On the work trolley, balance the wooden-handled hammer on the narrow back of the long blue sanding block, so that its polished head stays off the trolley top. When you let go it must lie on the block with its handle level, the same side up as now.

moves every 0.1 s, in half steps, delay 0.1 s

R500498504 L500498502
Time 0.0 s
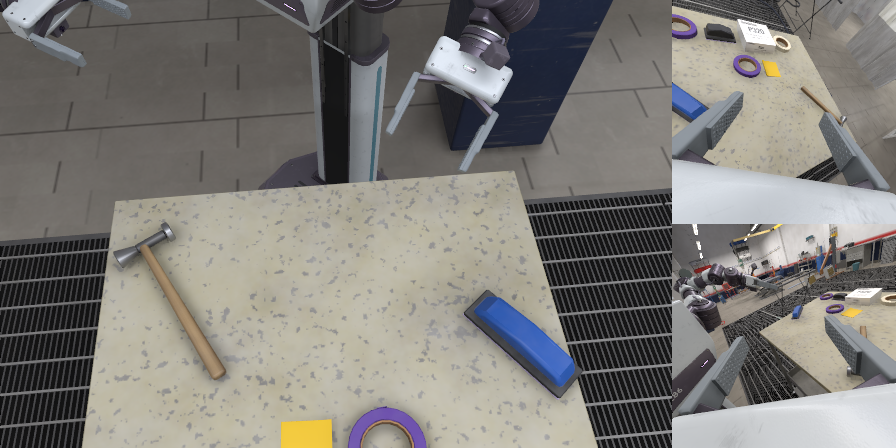C560 R403647424589507455454505411104e347675510 L525654372454550426411479541104e593618478

R500494502 L500494504
R500484502e500484500 L500484504e500484498
R502470502e500470500 L502470504e500470498
R502454504e500456500 L502454502e500456498
R502444504e500450496 L502442502e498448500
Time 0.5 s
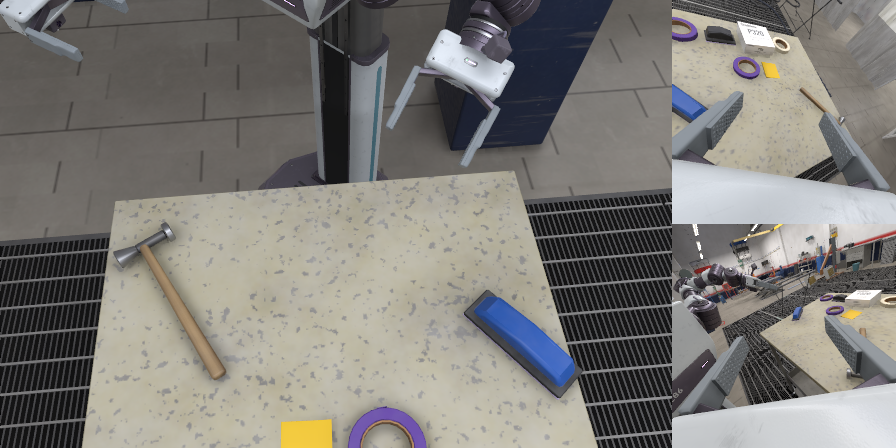C560 R403642424589507455454505411104e347670510 L525649372454550427411479541104e593613478

R500444504e500450496 L502444502e498448498
R500448504e500452498 L500448504e500450498
R500454502e500454500 L500454504e500454498
R502452502e500454500 L500452502e500454498
R500458504e500458500 L502458502e500458496
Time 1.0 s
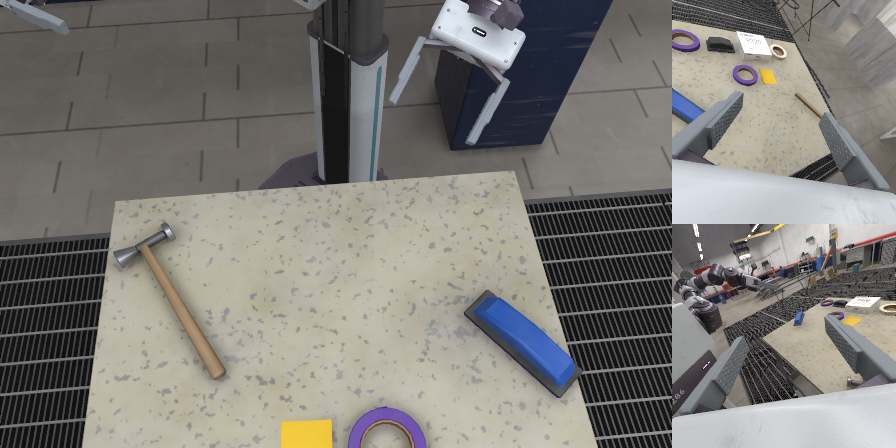C560 R403631424589507455454505411104e347660510 L525638372454550427411479541104e593603478

R500458504e500458500 L500458502e502458496
R500458504e500456500 L500456504e500456498
R502454502e500456500 L500454504e500456498
R502456504e500456500 L502456504e500456498
R502458504e502458500 L502458504e502458496
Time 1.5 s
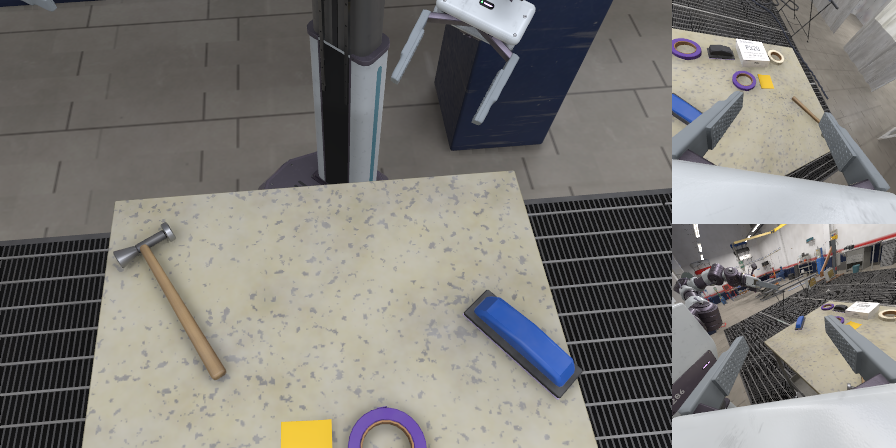C560 R403620424589507455454505411104e347650510 L525627372454550427411479541104e593593478

R500466504e502460502 L500464502e504460494
R500480502e502474502 L500478502e502474494
R500492502
hold
hold
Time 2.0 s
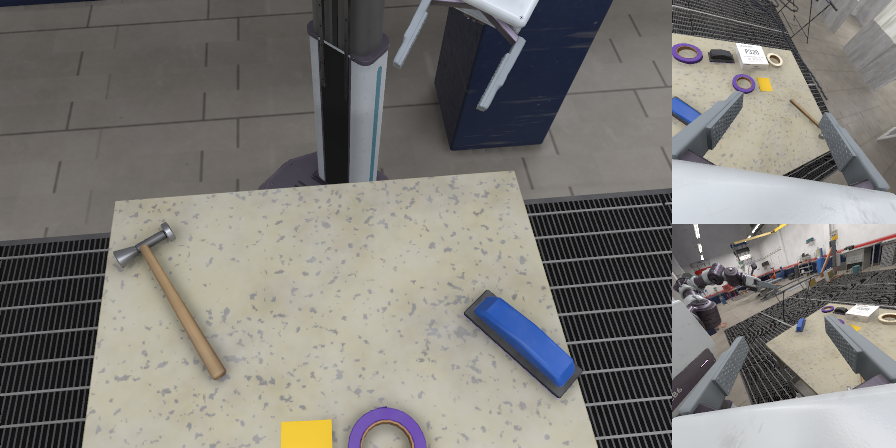C560 R403615424589507455454505411104e347643510 L525622372454550426411479541104e593586477

hold
L500500502
L499516492498502498500e514524473
L495538478498502496495e525548448
L486562461496506494500
R502500500 L479580453497510490494
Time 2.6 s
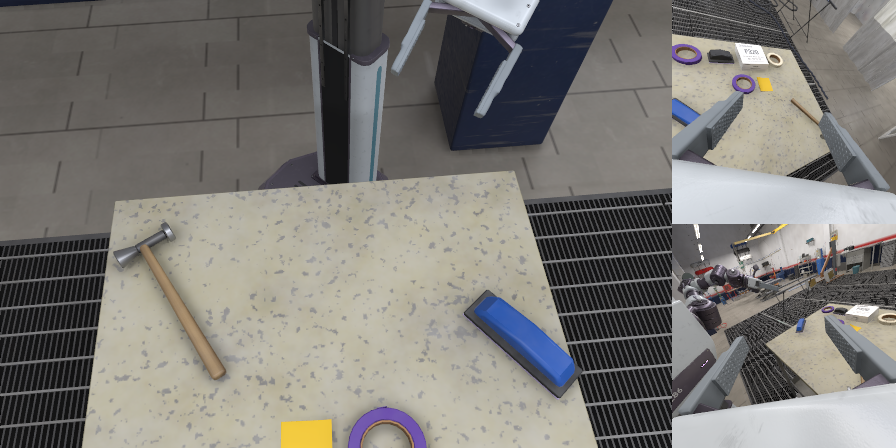C560 R403615425589507455454505411104e347642510 L525625370454550427411481542101e595590473

L467590450495514484500
L455596455495516480496
L442596462495520478500
L436592468496522476496
L430588473496526476500
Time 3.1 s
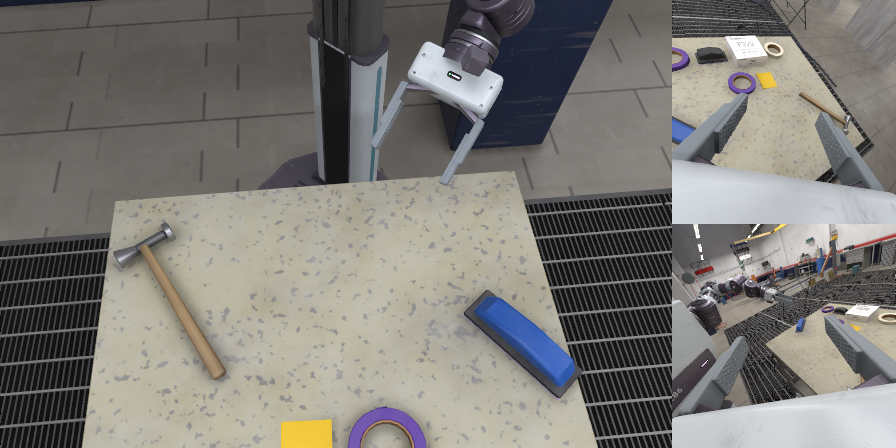C560 R403615424589507455454505411104e347642510 L516647358452554431416494554091e597601449

L423588477498530474496
L421582483498532474500
L419578487498532474496
L418570491498532476500
L420564493499534478496
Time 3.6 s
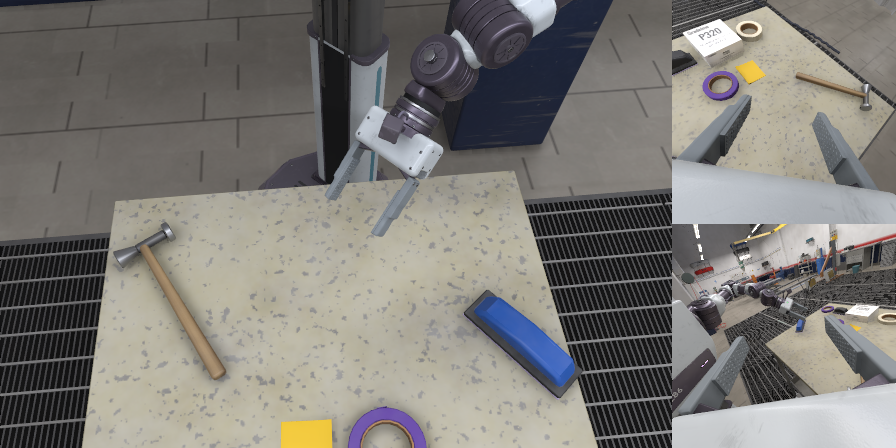C560 R403615424589507455454505411104e347643511 L497668352448563442432512573080e589608422

L422558497499536478500
L424554499499536480496
L424550501499536480500
L426548501501536482496
L428542503501536484500
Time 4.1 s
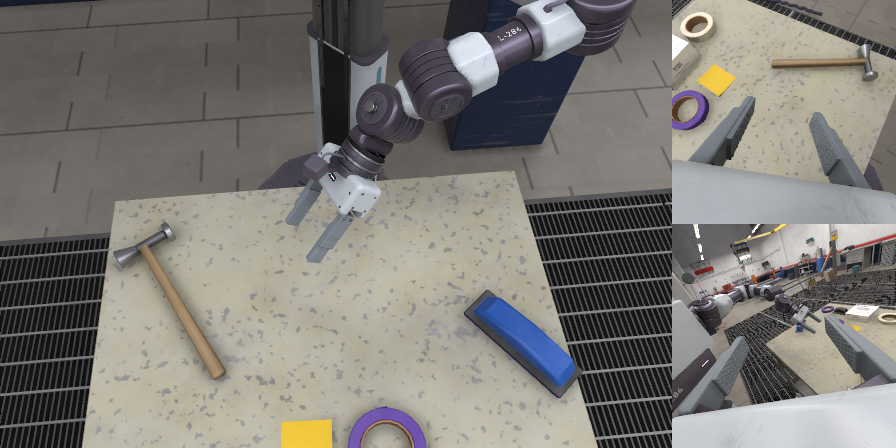C560 R403615424589507455454505411104e347643511 L478683350445572457460523589072e575616401

L428540503501538484496
L428538505501540486500
L430536506503540486496
L431534508503538488500e421516453
L431530508503538490496e419512457
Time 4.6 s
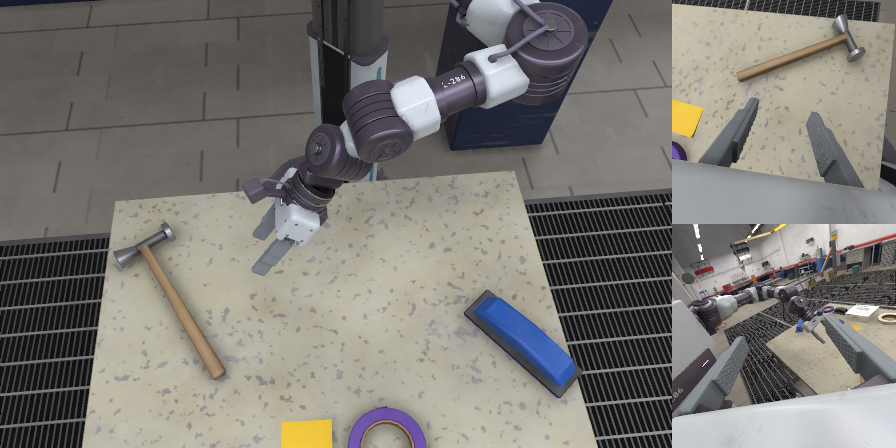C560 R403615424589507455454505411104e347643511 L460694351444580477494524597061e557624388

L433528506503540492500e414514460
L435526508503540492497
L433524508502540494500
L435524508504540494500
L435522508504542496500
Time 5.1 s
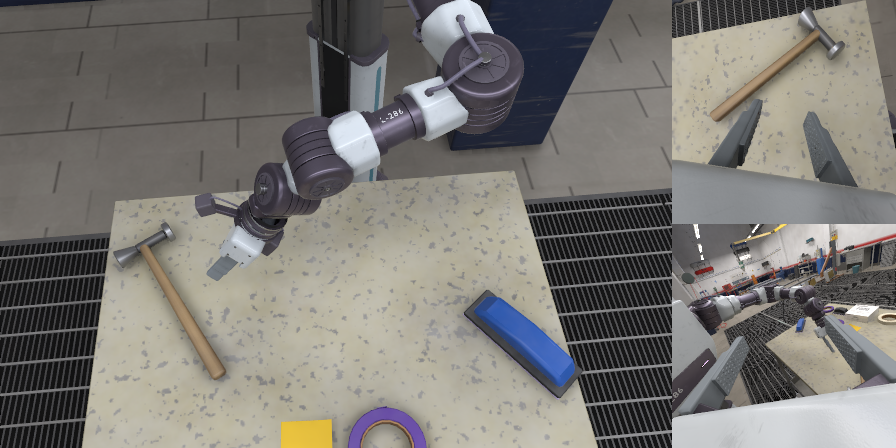C560 R403615424589507455454505411104e347643511 L442702352446584500531521593054e533628378

L437518508504542498500
L439518508504540500500
L439516508506540500497
L441516510508540503500
L443512510508538503500e353486511
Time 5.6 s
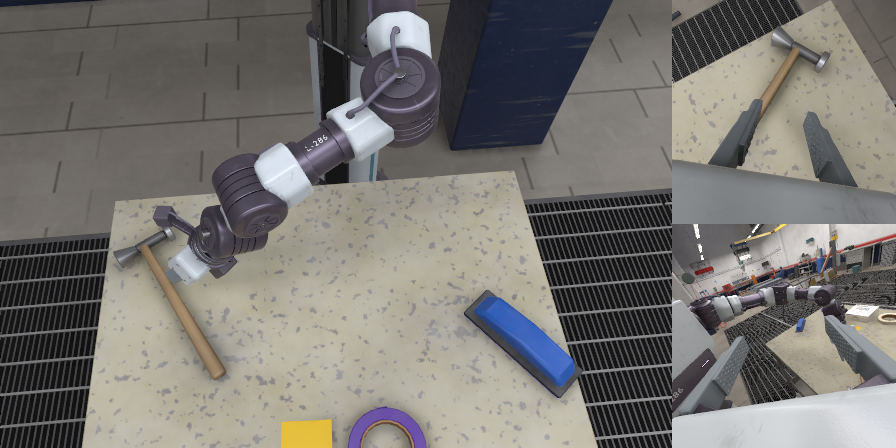C560 R403615424589507455454505411104e347643511 L428707353450584520559516579054e512628375

L451510509506534504500e360486519
L458504505504528504500e372492526
L472502504502520504500e400506528
L482500505502514502500e426510525
L492498503502508502500e453510517
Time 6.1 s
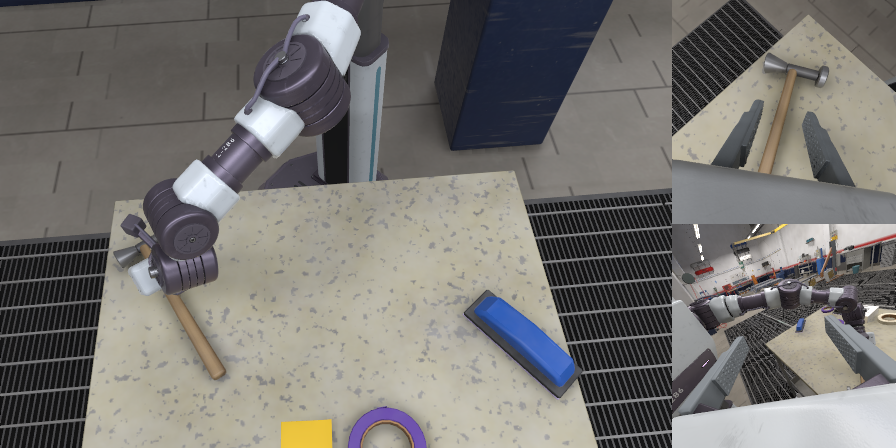C560 R402615424589507455454505411104e347643511 L416710354455581538578515561051e483626379

L498498506e473508510
L502500504500502500500e488506507
L504500506e492504505
Le492504503
hold
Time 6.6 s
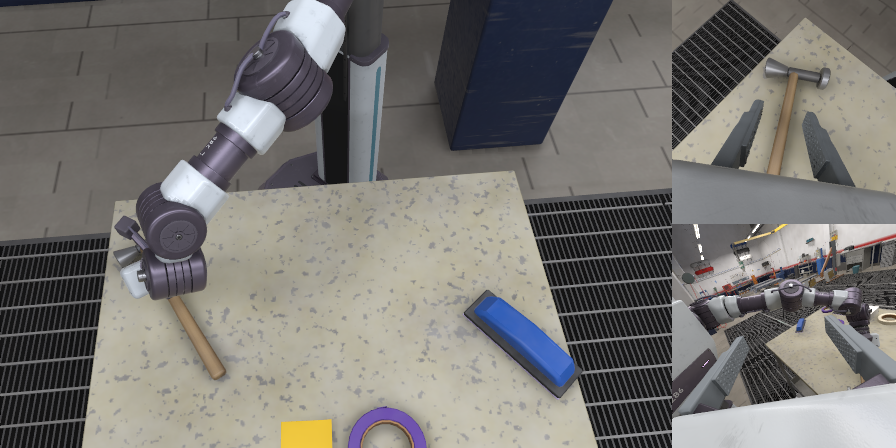C560 R403615424589507455454505411104e347643511 L415710354457580541581515557051e479626380

hold
L508516499492498495500
L512534495483496489500
L514554493475496484500
L512558493473496482500
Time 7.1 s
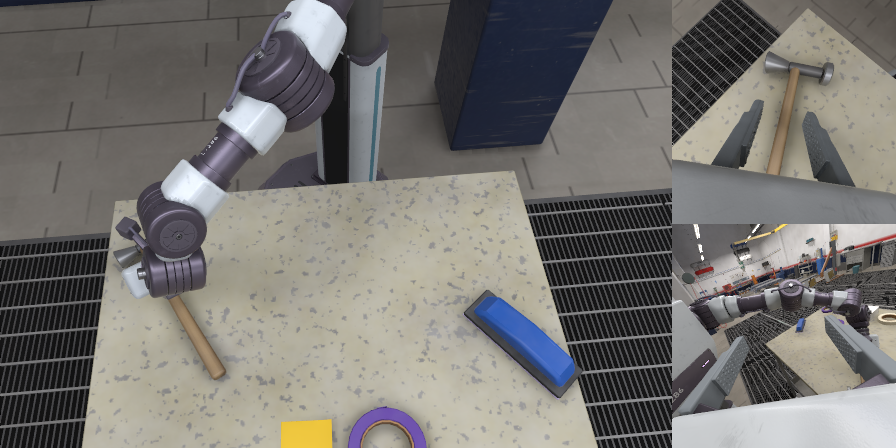C560 R402615425589507455454505411104e347643511 L415713353459584536580515558051e479626380

L510556497477496485500
L506542498483496489500
L506528500490498493500
L504516502
L504506502
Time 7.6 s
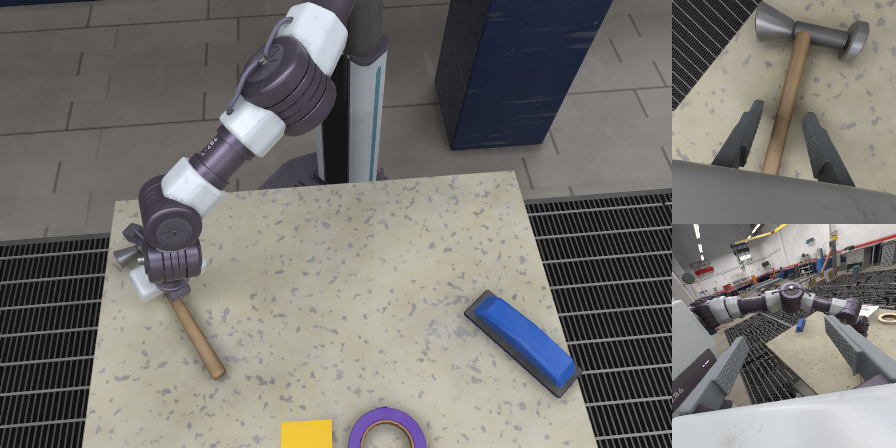C560 R402615425589507455454505411104e347643511 L417725351468592520580516557051e479629381

hold
hold
hold
L504502502500500500460
L504502502500500500460
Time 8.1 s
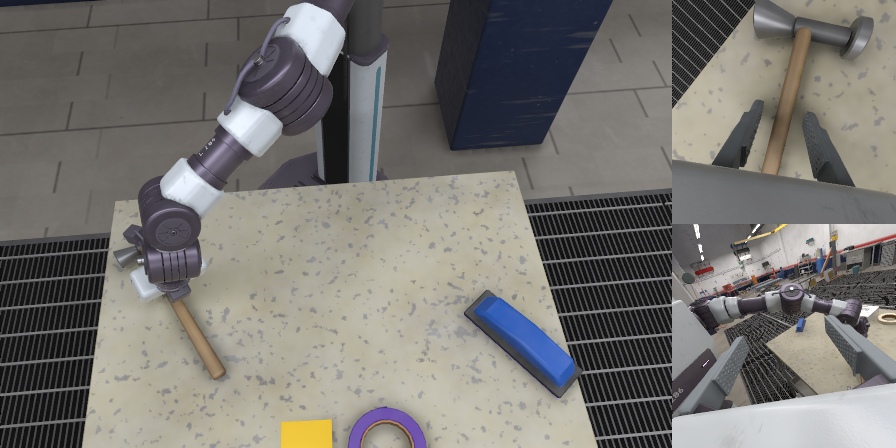C560 R402615425589507455454505411104e347643511 L417726351468593520581515557049e478630381

L502500502500500502460
L502498504498500502460
L504496504498500500467
L504496504500500500500
hold
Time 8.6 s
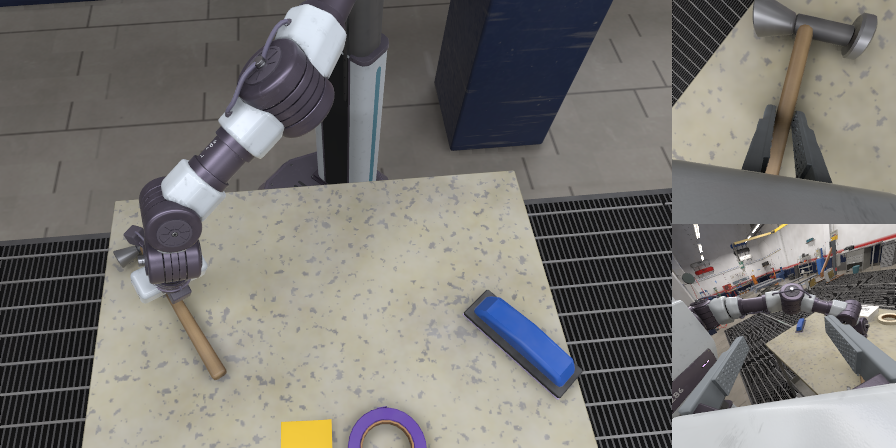C560 R403615424589507455454505411104e347643511 L417726351468593520581515557022e479630381

hold
L502498504
L502490504
L502476504
L502456502
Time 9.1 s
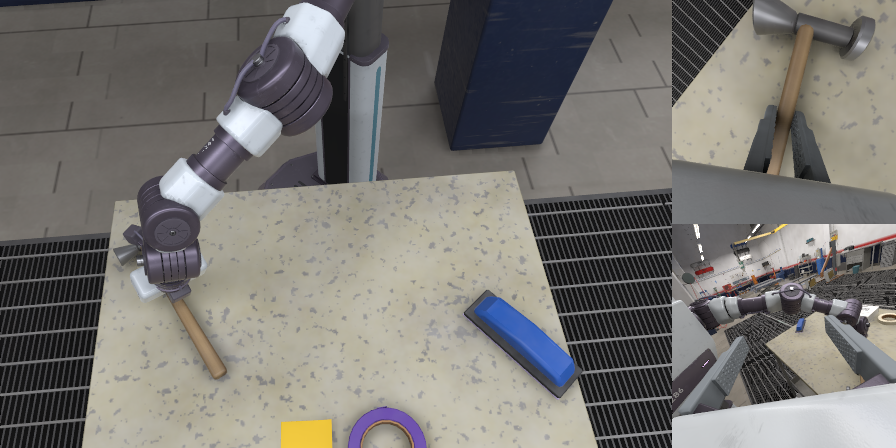C560 R402615424589507455454505411104e347643511 L417725351468593521581515557020e478629381

L506440502
L512428503
L518430503
L524444502
L524458502
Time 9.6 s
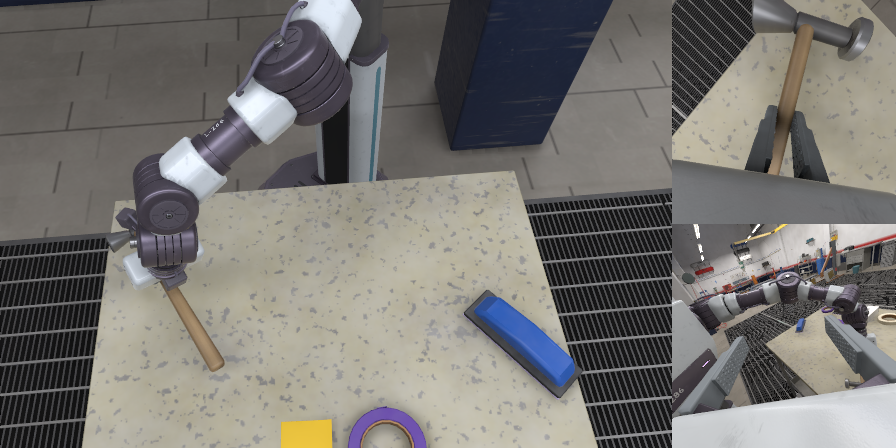C560 R403615425589507455454505411104e347643511 L419712351468592520580516557019e485620378

L520476501
L512484501
L508492503
hold
hold
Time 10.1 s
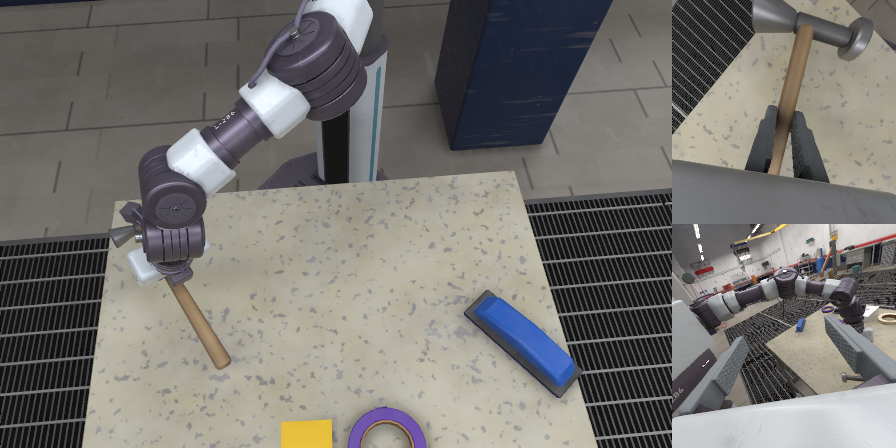C560 R403615424589507455454505411104e347643511 L422708351468592520580515557019e489615376

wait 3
L504494506
hold
L504494506
hold
hold
L526494500500492500500
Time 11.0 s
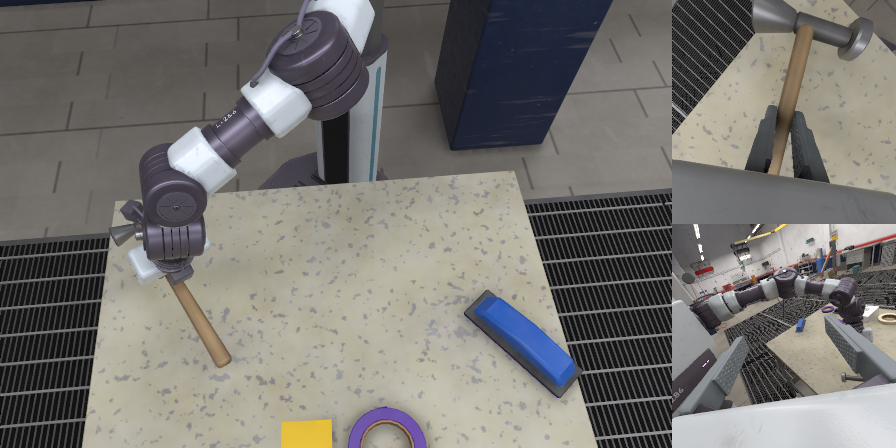C560 R403615424589507455454505411104e347643511 L422707351468592520581515557019e490615376

L550492495500484498500
L583490489500474498500
L601488486502468498500
L615488481502462498500
L621488482502460498500
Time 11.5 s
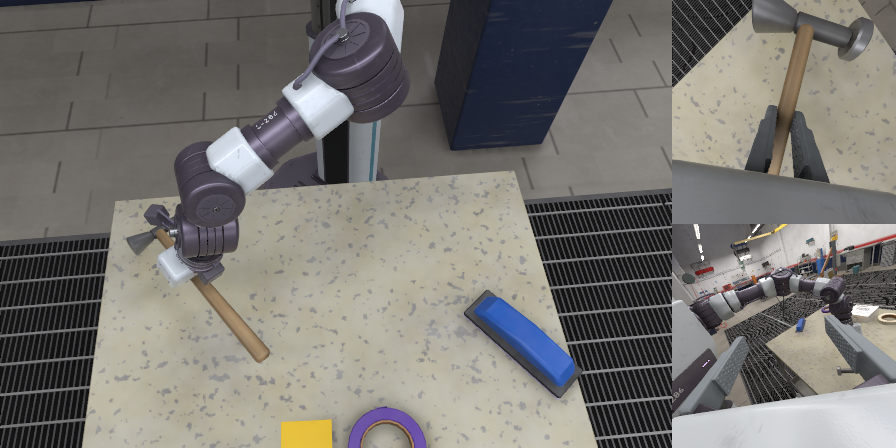C560 R402615424589507455454505411104e347643511 L435706349466593515571514569019e506614374

L621490482502460498500
L621490484504460496500
L619490482504460496500
L619490482504460498500
L621492482502460498500
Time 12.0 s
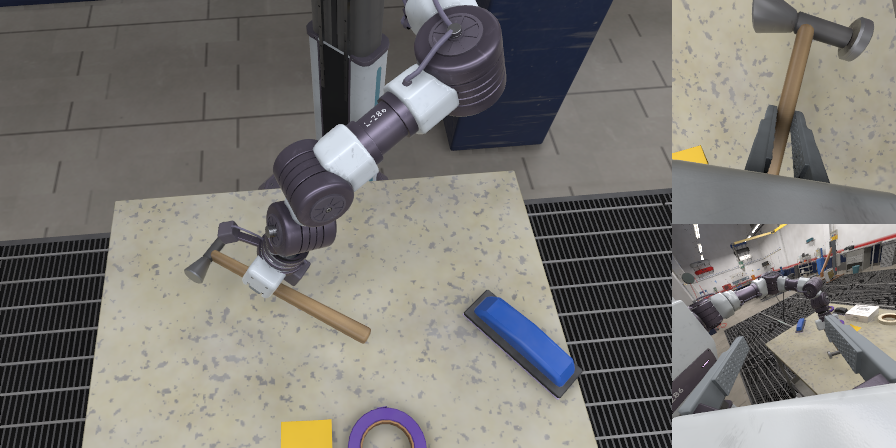C560 R403615424589507455454505411104e347643511 L464705343464593506544511589019e534614377

L621492484502460498500
L621492484502460498500
L621494482504460498500
L621494482504460498500
L621496482504460498500
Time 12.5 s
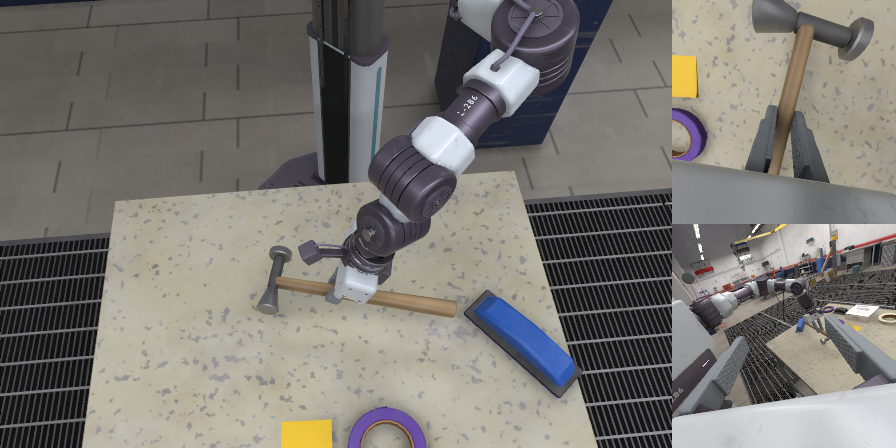C560 R403615424589507455454505411104e347643511 L497704337465594495508508599019e559615388

L621496482504460498500
L623498484504460498500
L621498484502460498500
L619498484502460500500
L621500482502460500500
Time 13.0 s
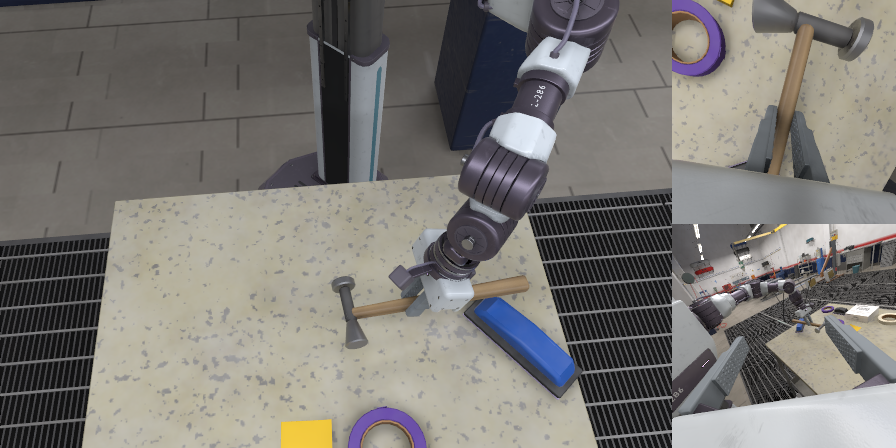C560 R403615424589507455454505411104e347643511 L524704332468594488477505597019e569616395

L621502484504460500500
L621506484504460498500
L617506483504460500500
L605510487502464500500
L587508490502470500500
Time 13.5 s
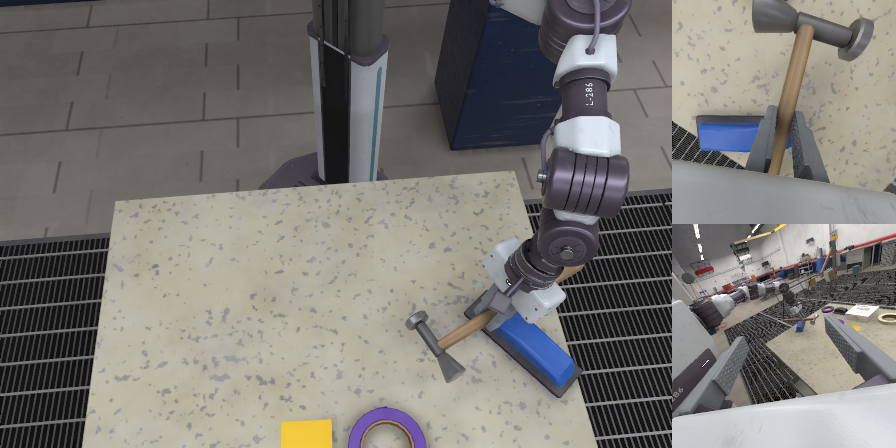C560 R403615424589507455454505411104e347643511 L556706326473594480443501582019e573618399

L565508494502478498500
L544504497500486498500
L524502500500492498500
L512500503
L504496504500498500500
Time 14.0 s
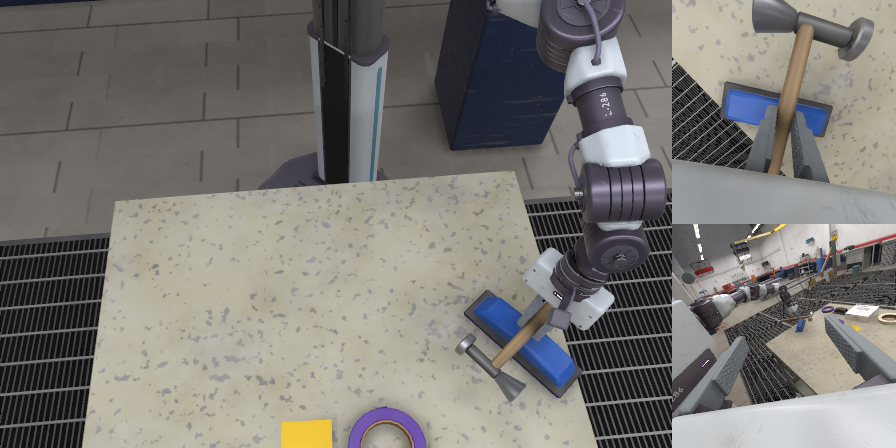C560 R403615424589507455454505411104e347643511 L569709324476595478432500573019e571619398

hold
hold
hold
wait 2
L496494506
hold
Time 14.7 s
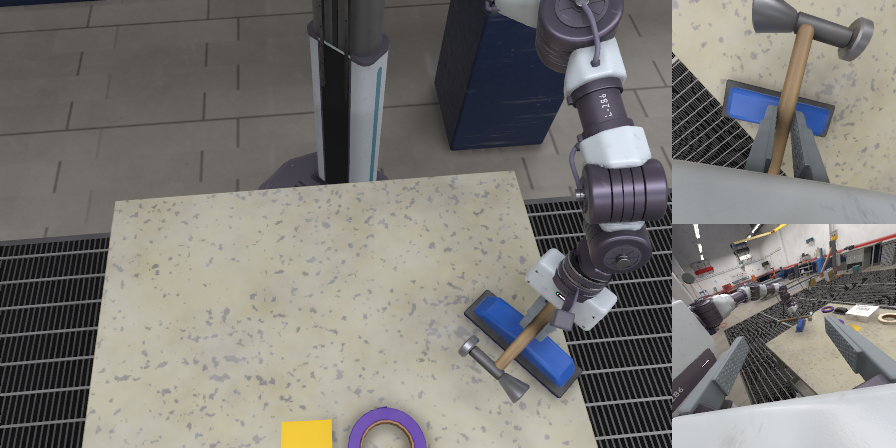C560 R403615424589507455454505411104e347643511 L569709324477595478431500572019e571619398

hold
hold
L498502504
L498508504
L498516504
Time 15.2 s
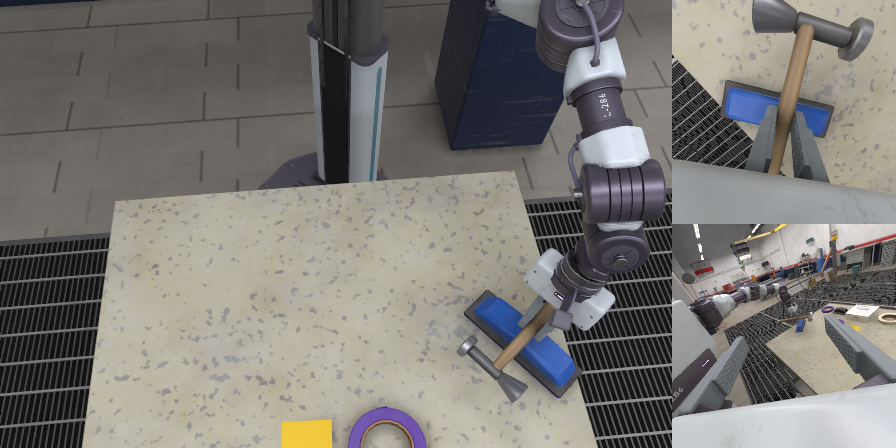C560 R403615424589507455454505411104e347643511 L569710324476595478431500573019e571619398

L498518504
L498516504
L498512504
L500506504
L500502504
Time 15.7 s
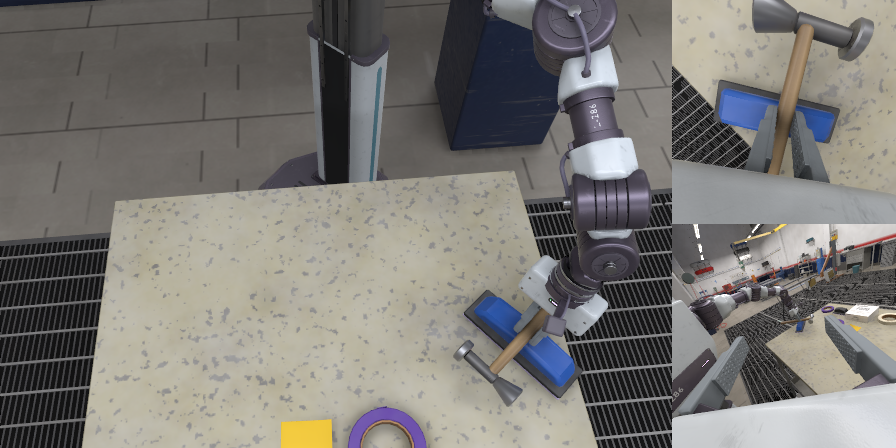C560 R403615424589507455454505411104e347643511 L569715324476595478431500573019e570620397

hold
hold
L500494506
hold
hold
L500496504500500500514
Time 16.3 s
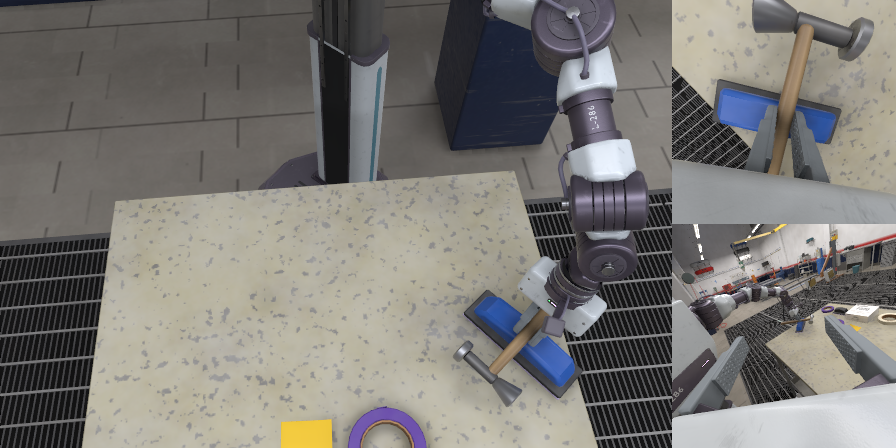C560 R403615424589507455454505411104e347643511 L569715324477595478431500572019e570620397

hold
hold
hold
hold
hold
L500490504500500500505
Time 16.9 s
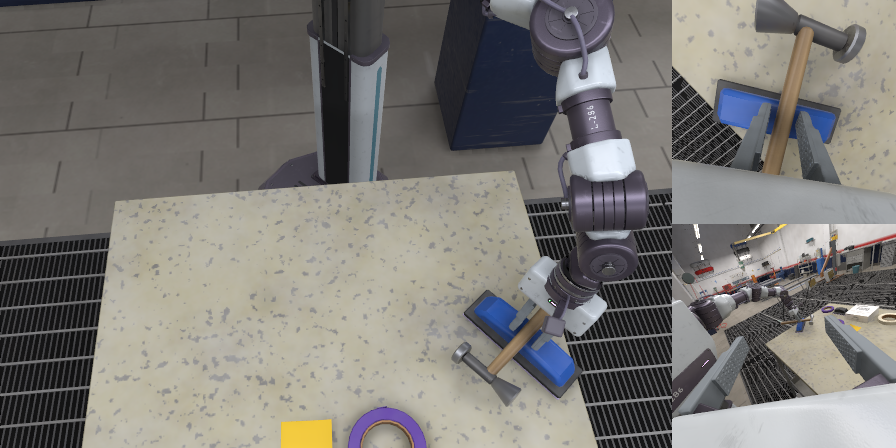C560 R403615424589507455454505411104e347643511 L569715324477595478431500572033e570621397

L500474504
L502448506500500500529
L503422508
L507406514500500500540
L515398519500500500533
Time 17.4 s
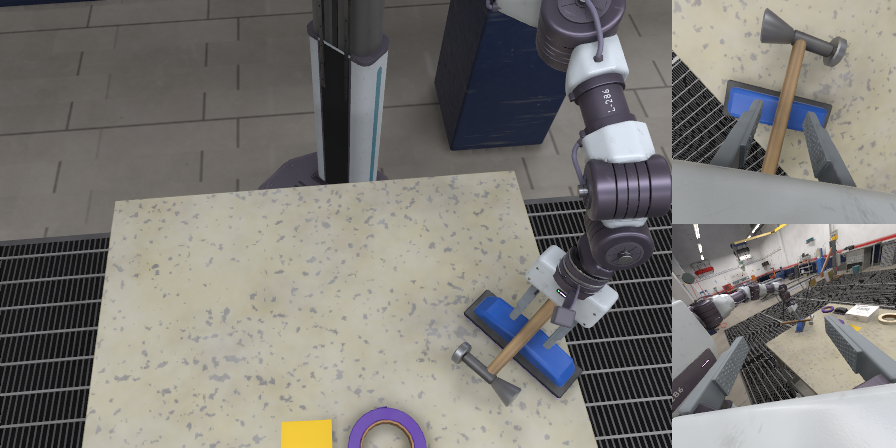C560 R403615424589507455454505411104e347643511 L569705325477595478431500572057e572618398

L517408523500500500539
L519424523
L515446521502500500524
L509466515
L503482508500500500500
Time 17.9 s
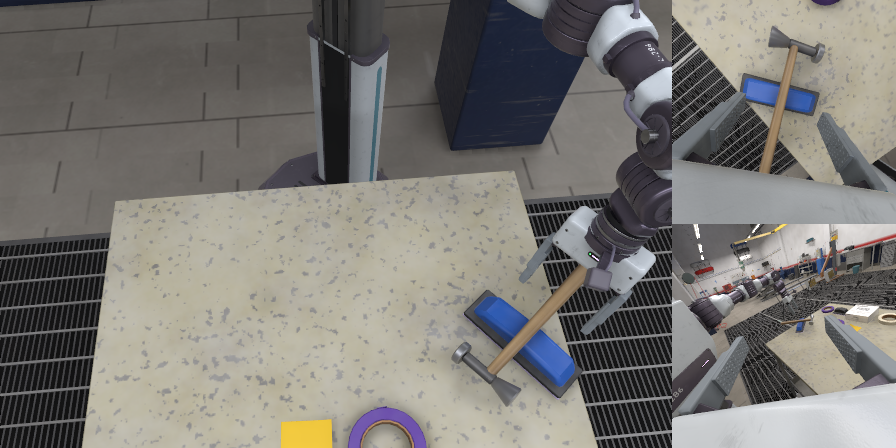C560 R403615424589507455454505411104e347643511 L574686329476595477431500572102e575615402

hold
hold
hold
hold
hold
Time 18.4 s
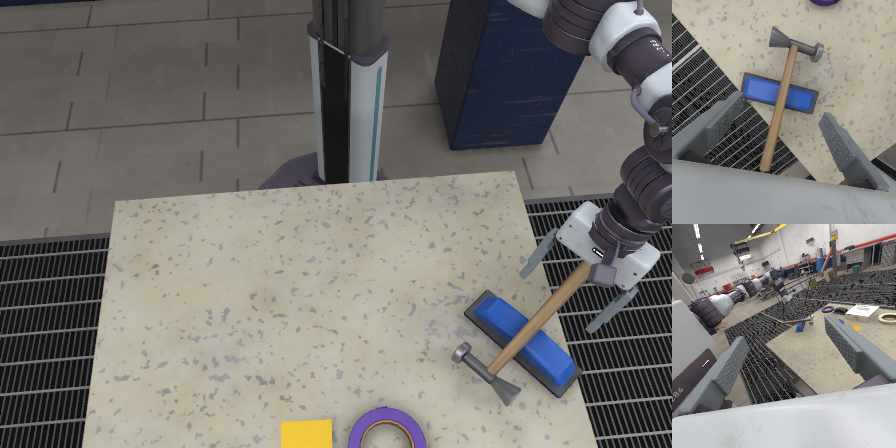C560 R403615424589507455454505411104e347643511 L574685329476595477431500572104e576615402

hold
hold
hold
hold
hold
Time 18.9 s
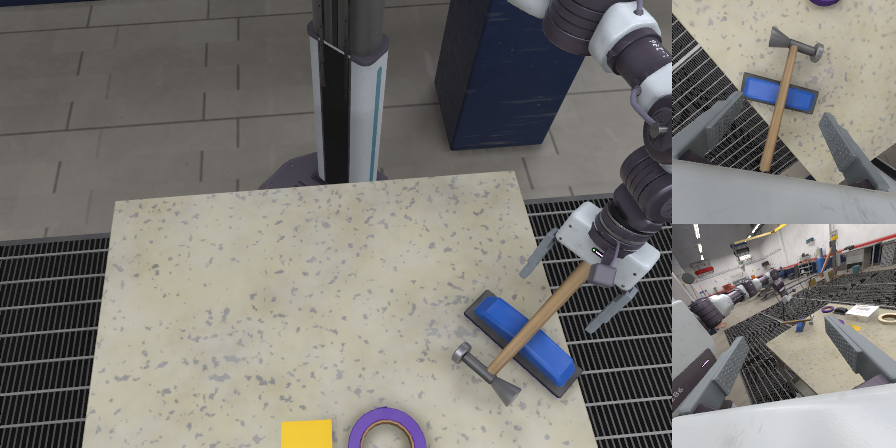C560 R403615424589507455454505411104e347643511 L574685329476595477431500572104e575615402

done
